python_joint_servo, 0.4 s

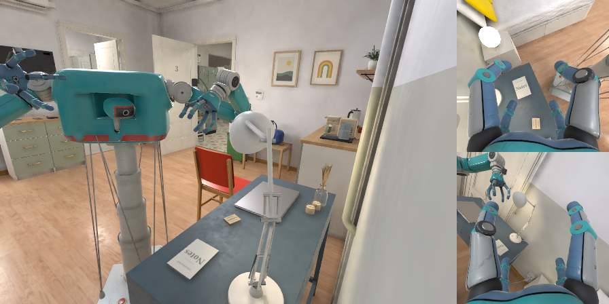R joints 35 43 -9 135 86 -51 99, 380 -88 565, 30 95 -7, 93 -31 -20, 126, tips 0 -73 123, 72 0 123, 0 72 123, -72 0 123. L joints 0 66 29 134 106 -84 108, 323 325 446, 35 -61 -71, -50 -76 41, 89, tips 0 52 123, 51 0 123, 0 -51 123, -51 0 123. Torso joints 579. Camera 1071 307 574, -94 18 -30, 18 98 4
right.servo_j([0.616, 0.744, -0.152, 2.349, 1.497, -0.887, 1.730])
right.gripper.move(0.126)
right.move_thumb(0.000, -0.073, 0.123)
right.move_index(0.072, 0.000, 0.123)
right.move_middle(0.000, 0.072, 0.123)
right.move_ring(-0.072, 0.000, 0.123)
left.servo_j([0.005, 1.151, 0.506, 2.332, 1.859, -1.473, 1.887])
left.gripper.move(0.089)
left.move_thumb(0.000, 0.052, 0.123)
left.move_index(0.051, 0.000, 0.123)
left.move_middle(0.000, -0.051, 0.123)
left.move_ring(-0.051, 0.000, 0.123)
torso.move(0.579)

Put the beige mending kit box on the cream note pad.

right.servo_j([0.617, 0.742, -0.155, 2.349, 1.494, -0.886, 1.732])
left.servo_j([-0.199, 1.079, 0.427, 2.278, 1.729, -1.467, 1.907])
left.gripper.move(0.090)
